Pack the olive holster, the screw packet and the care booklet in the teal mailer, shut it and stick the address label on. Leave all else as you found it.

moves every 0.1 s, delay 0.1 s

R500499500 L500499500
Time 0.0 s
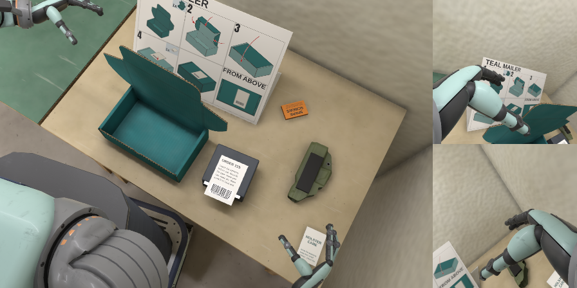C570 R543697273480513597598495520081t513490603i518589604m503590605e468670195 L423683388583532454454492412081t513510603i518411604m503411605e322671339

R500501500e507495493 L500502500
R500508500e517490485 L500509500e497506503
R500515500e524491483 L500516500e496511505
R500517500e524493485 L500516501e496514504
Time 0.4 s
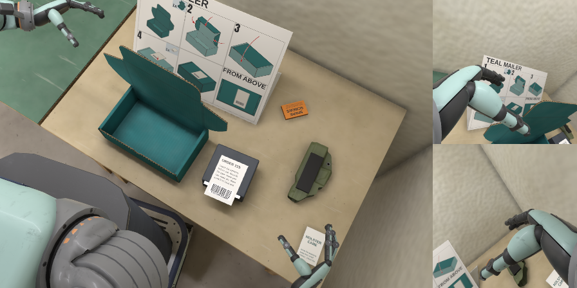C570 R543700273480513597598495520081t513490603i518589604m503590605e471668192 L423686388583532454454492411081t513510603i518411604m503411605e321672339

R500512500e523491488 L500511501e497511504
Re520487492 Le497503503
hold
hold
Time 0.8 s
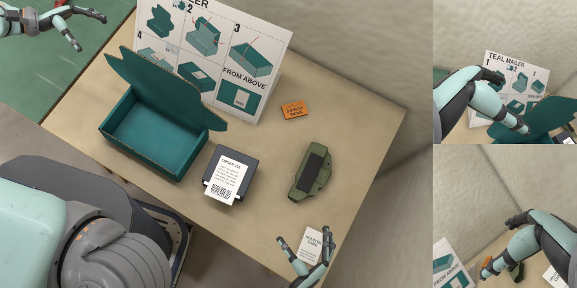C570 R543704273480514597598495521081t513490603i518589604m503590605e481664187 L424690388583532454454491411081t513510603i518411604m503411605e320677341

hold
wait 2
Rt500497499i500504498m500502499
Rt500490495i500512494m500508496
Rt498484491i500515491m500514492
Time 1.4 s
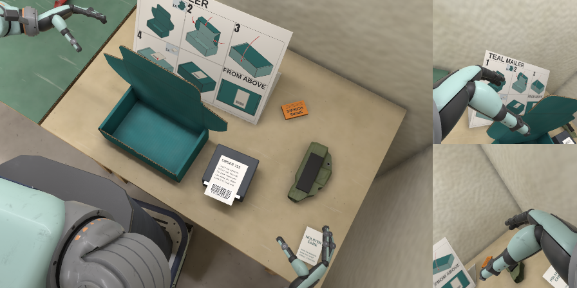C570 R543704273480513597598495520081t513489603i518590604m503590605e481663187 L423690388583532454454492411081t513510603i518411604m503411605e320676341

Rt498483488i500519487m500516489
Rt500488490i500514489m500512491
Ri500509492m500509493
Ri500505494
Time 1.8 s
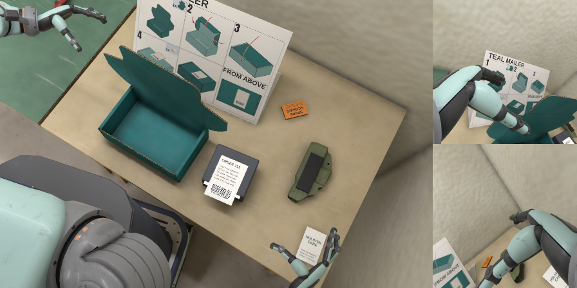C570 R543704273480513597598495520081t511471592i518606595m503606595e481663187 L423690388583532454454492411081t513510603i518411604m503411605e320676341

hold
hold
R503504507493503503500t500501501i500495503m500497502
R507508515486506506500t500507506i500492506m500491507
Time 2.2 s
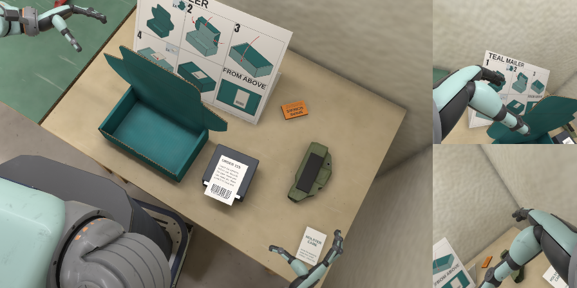C570 R543704273480513597598495520081t512469589i518610590m503611591e481663187 L423690388583532454454492411081t513510603i518411604m503411605e320676341

R508509519483507506500t500511509i500491507m500488509
R509510520482507507500i500494504m500494504
R510511521482508507500t501505504i500498501m500499500
R510511522482508507500t501502500i500493503m500497500
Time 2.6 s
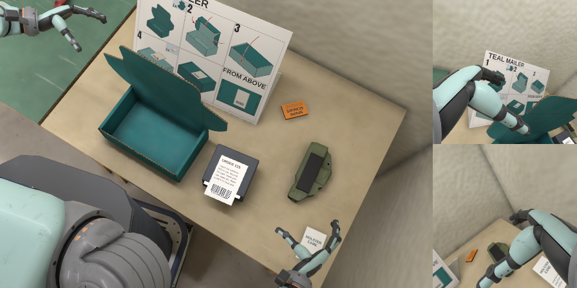C570 R547709280487534593599508510081t512478597i518601597m503601599e487661187 L423690388583532454454492411081t513510603i518411604m503411605e320676341

R511512523481507507500t500495496i500498502m500497502
R513514525480506506500t500500499
R513515526480507505500t500506503i500498501m500499501
R513515526481508504500t501521508i500487504m500493501
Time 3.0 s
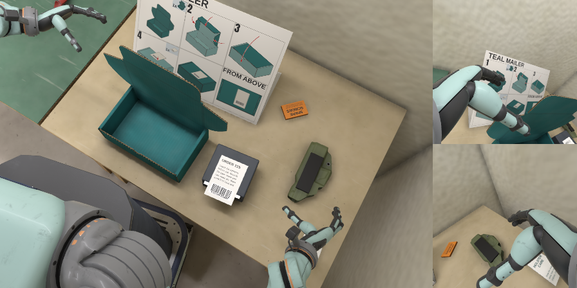C570 R552716290492557582598520496081t513477596i518598599m503599600e500663194 L423690388583532454454492411081t513510603i518411604m503411605e320676341

R512513525481509502500t500500501i500500499m500500501
R511512523481509500500t500502501i500498501m500498501
R510512522480510499500t500491496i500507497m500504499
R509513523481511498500m500502499
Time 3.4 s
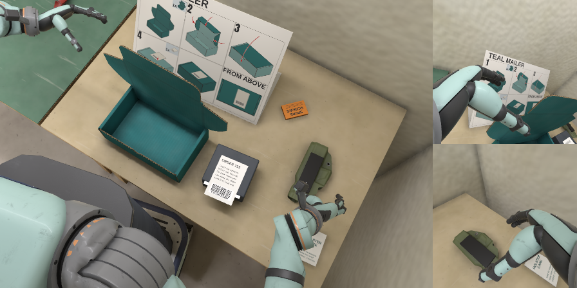C570 R558724300499577564595520478081t513486601i518594600m503597601e511671209 L424690388583532454454491411081t513510603i518411604m503411605e320676341

R509518523483510497500e508525549
R508524522487507498500e504521546
R505525517492504499500i500501500e500515534
R502522512e499509521
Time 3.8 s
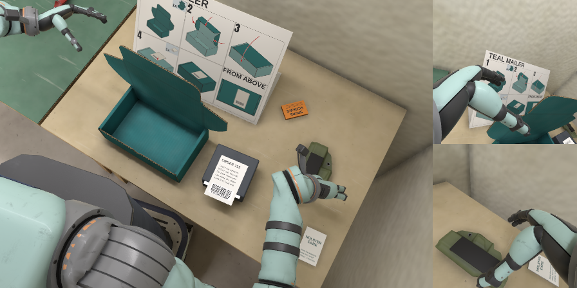C570 R563733310508590543591510461081t513481598i518598599m503599600e515682230 L424691389583532454454491411081t513510603i518411604m503411605e320676341

R500512505
hold
R499499499
hold
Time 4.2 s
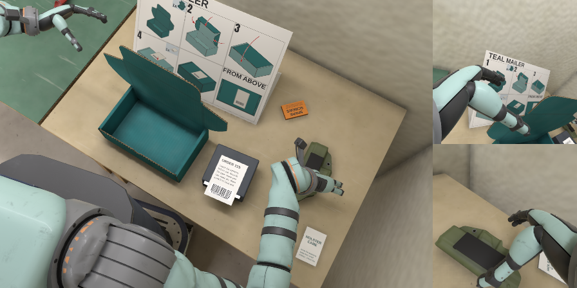C570 R563740313509591540591509459081t513481598i518598599m503599600e515684235 L424690389583532454454491411081t513510603i518411604m503411605e320676341

R500501501
R501512506
R502524511
R502526511
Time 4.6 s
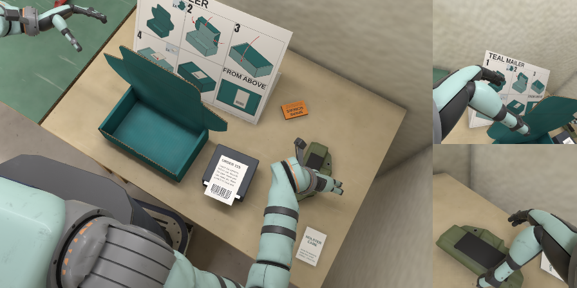C570 R564742315509591540591509459081t513481598i518598599m503599600e514685237 L424690388583532454454491411081t513510603i518411604m503411605e320676341

R502521509
R501515506
R500510504
R499505502
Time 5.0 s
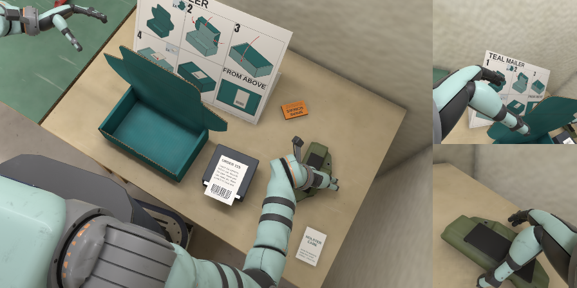C570 R565753319509591540591509459081t513481598i518598599m503599600e513688245 L424691389583532454454491412081t513510603i518411604m503411605e320676341

hold
hold
R500498499
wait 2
R499498499
R499497498
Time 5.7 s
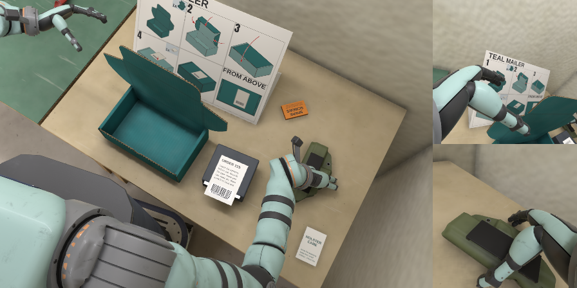C570 R565754320509591540591509459081t513481598i518598599m503599600e513688246 L424690389583532454454491412081t513510603i518411604m503411605e320676341

hold
hold
hold
Rt499505503i500495503m500495503
Rt499510505i500489506m500489505
